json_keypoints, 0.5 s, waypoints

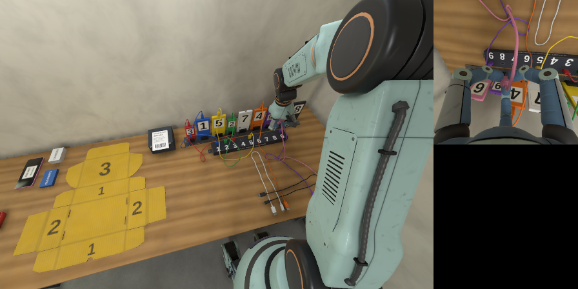R 460 -193 958, 4 -20 -98, 51 85 -15, 9, tips 0 -13 131, 11 6 131, -11 7 132. Base. Camera 43 193 1509, 56 -14 -82, -24 -97 0
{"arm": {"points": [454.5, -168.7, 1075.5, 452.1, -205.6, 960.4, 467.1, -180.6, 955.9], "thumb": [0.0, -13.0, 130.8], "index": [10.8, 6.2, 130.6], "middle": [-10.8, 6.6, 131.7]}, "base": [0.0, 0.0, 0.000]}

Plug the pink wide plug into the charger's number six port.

{"arm": {"points": [501.8, -139.0, 993.1, 483.4, -147.4, 874.4, 493.7, -129.8, 873.3], "thumb": [0.0, -5.6, 126.8], "index": [1.3, 1.2, 124.0], "middle": [1.3, 0.1, 122.1]}, "base": [0.0, 0.2, 0.000]}
